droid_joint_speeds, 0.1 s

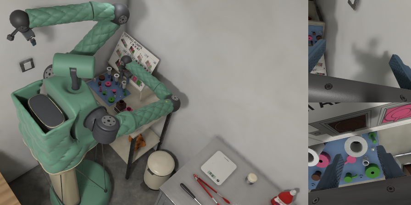R joints 76 8 -89 101 -104 92 -88, 618 220 148, 0 -1 -100, 0 -100 1, 58. L joints 134 -14 9 137 -149 -96 -158, 8 366 748, 23 51 -83, -12 86 50, 110. Torso joints 757. Base. Camera -418 -879 1713, 52 38 -76, 72 -68 15

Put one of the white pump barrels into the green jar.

[0.00, -0.01, 0.00, -0.02, 0.00, -0.01, -0.01, 0.48, 0.00, 0.00, 0.00, 0.00, 0.00, 0.00, 0.00, 0.00, 0.000, 0.000, 0.000, 0.00]
